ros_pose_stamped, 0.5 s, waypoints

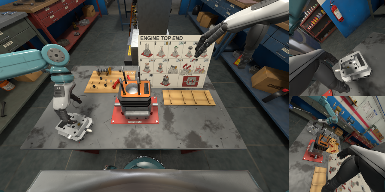R 431 -216 329, 0 0 -100, 50 87 0, 96, tips 16 -12 123, 21 105 124, 4 106 126. L 370 302 114, 1 0 -100, 100 4 1, 79, tips 15 0 125, 21 -95 126, 4 -94 126. Base. Head 0 55. Camera 181 0 496, 57 0 -82, 0 -100 0
right_pose: {position: {x: 0.4315, y: -0.2163, z: 0.3292}, orientation: {x: -0.260, y: -0.966, z: 0.001, w: 0.000}}
right_gripper: {position: 0.0960}
right_thumb: {thumb_x: 0.0156, thumb_y: -0.0124, thumb_z: 0.1230}
right_index: {index_x: 0.0213, index_y: 0.1054, index_z: 0.1239}
right_middle: {middle_x: 0.0037, middle_y: 0.1064, middle_z: 0.1255}
left_pose: {position: {x: 0.3700, y: 0.3022, z: 0.1139}, orientation: {x: 0.693, y: 0.721, z: 0.004, w: 0.001}}
left_gripper: {position: 0.0795}
left_thumb: {thumb_x: 0.0152, thumb_y: 0.0001, thumb_z: 0.1250}
left_index: {index_x: 0.0214, index_y: -0.0946, index_z: 0.1259}
left_middle: {middle_x: 0.0037, middle_y: -0.0941, middle_z: 0.1256}
base: {forward: 0.0000, left: 0.0000, turn_left: 0.000}
head: {pan: 0.001, tilt: 0.959}

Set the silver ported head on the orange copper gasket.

right_pose: {position: {x: 0.4314, y: -0.2156, z: 0.3293}, orientation: {x: -0.259, y: -0.966, z: -0.003, w: 0.002}}
right_gripper: {position: 0.0956}
right_thumb: {thumb_x: 0.0156, thumb_y: -0.0126, thumb_z: 0.1235}
right_index: {index_x: 0.0214, index_y: 0.1062, index_z: 0.1244}
right_middle: {middle_x: 0.0037, middle_y: 0.1065, middle_z: 0.1255}
left_pose: {position: {x: 0.3698, y: 0.3026, z: 0.1138}, orientation: {x: 0.693, y: 0.721, z: 0.004, w: 0.001}}
left_gripper: {position: 0.0960}
left_thumb: {thumb_x: 0.0152, thumb_y: 0.0121, thumb_z: 0.1228}
left_index: {index_x: 0.0213, index_y: -0.1058, index_z: 0.1245}
left_middle: {middle_x: 0.0038, middle_y: -0.1059, middle_z: 0.1255}
base: {forward: -0.0001, left: 0.0003, turn_left: 0.000}
head: {pan: -0.001, tilt: 0.960}
